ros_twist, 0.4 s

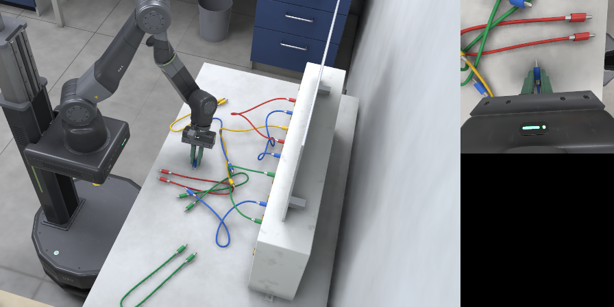R 463 32 816, 1 -38 -92, -100 -3 0, 12. Base. Camera 805 -1040 2190, -13 64 -76, 96 27 6

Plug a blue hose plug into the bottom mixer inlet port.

twist: {linear: {x: -0.001, y: 0.000, z: 0.133}, angular: {x: 0.00, y: 0.00, z: 0.49}}
gripper: {position: 0.000}
cmd_vel: {linear: {x: 0.000, y: 0.000}, angular: {z: 0.000}}
